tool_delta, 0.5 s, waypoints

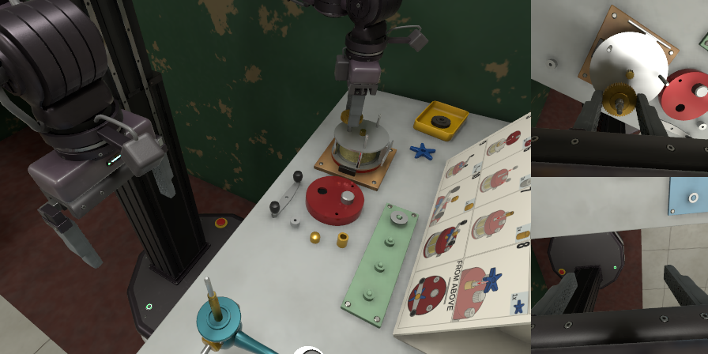R -172 311 250, 0 100 0, -51 0 -86, 110. L 164 374 560, 0 100 0, -10 0 -99, 41. Base. Camera 489, -2 70 72, 100 3 0

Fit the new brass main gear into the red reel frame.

R500500500 L501500527500500500491 B500500500
